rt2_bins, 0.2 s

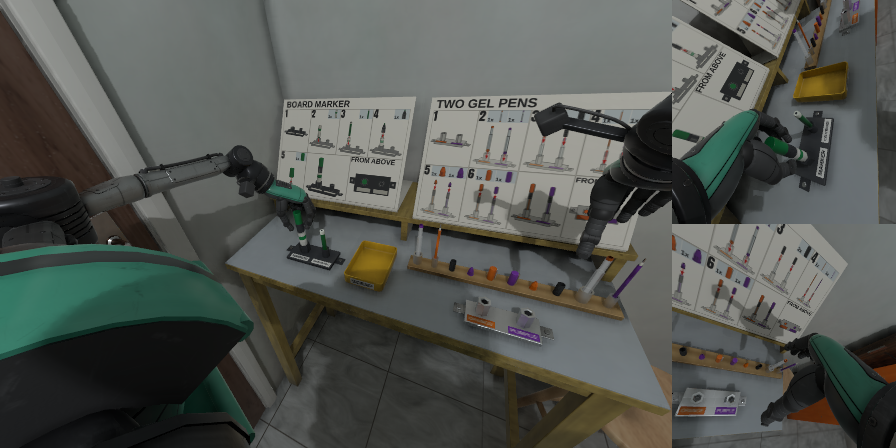R 595 33 228, 0 0 -100, 100 0 0, 96, tips 15 -12 123, 21 106 124, 4 106 125, -13 107 122, -28 104 102. L 418 565 102, 0 0 -100, -87 50 0, 26, tips 15 -26 124, 24 -67 125, 7 -68 126, -9 -40 66, -21 -39 60. Base. Camera 126 65 494, 53 62 -58, 71 -70 -10

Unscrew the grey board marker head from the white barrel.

0 128 128 128 128 128 128 0 128 128 128 128 128 128 128 128 128 128 128 128 128 128 128 129 128 128 129 128 42 186 128 128 128 128 128 128 128 128 128 128 128 128 128 128 128 128 128 128
